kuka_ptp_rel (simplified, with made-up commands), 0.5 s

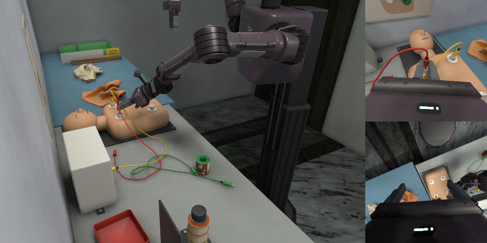R joints -17 146 51 109 -84 55 147, 400 -193 1216, 0 0 -100, 0 100 0, 110. L joints 99 17 -124 94 -23 -45 -40, 651 -8 942, 84 -20 -51, -23 -97 0, 13. Torso joints 726. Base. Camera 581 1054 1448, -15 -86 -49, -98 17 1

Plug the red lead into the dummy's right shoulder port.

R: PTP_REL {A1 -0.12, A2 0.09, A3 -0.09, A4 -0.18, A5 0.04, A6 -0.02, A7 -0.11}
L: PTP_REL {A1 -1.09, A2 -0.80, A3 -0.95, A4 -1.23, A5 1.63, A6 -0.17, A7 -0.57}
L: GRIP(0.4)
